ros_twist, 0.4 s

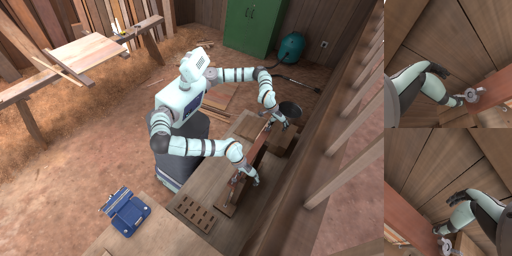R 595 -231 388, 5 0 -100, 100 4 5, 63, tips 13 2 105, 18 77 105, 4 77 105. L 583 139 389, 5 1 -100, -98 -18 -5, 62, tips 13 -2 104, 18 -76 106, 3 -77 105. Base. Camera 649 -737 1286, -38 51 -77, 80 60 0

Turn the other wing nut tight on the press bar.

right_twist: {linear: {x: 0.025, y: -0.106, z: -0.001}, angular: {x: -0.01, y: -0.01, z: 0.23}}
right_gripper: {position: 0.063}
right_thumb: {thumb_x: 0.000, thumb_y: 0.000, thumb_z: 0.000}
right_index: {index_x: 0.000, index_y: 0.000, index_z: 0.000}
right_middle: {middle_x: 0.000, middle_y: 0.000, middle_z: 0.000}
left_twist: {linear: {x: 0.059, y: -0.075, z: -0.001}, angular: {x: 0.00, y: -0.02, z: -0.39}}
left_gripper: {position: 0.062}
left_thumb: {thumb_x: 0.000, thumb_y: 0.000, thumb_z: 0.000}
left_index: {index_x: 0.000, index_y: 0.000, index_z: 0.000}
left_middle: {middle_x: 0.000, middle_y: 0.000, middle_z: 0.000}
cmd_vel: {linear: {x: 0.000, y: 0.000}, angular: {z: 0.000}}
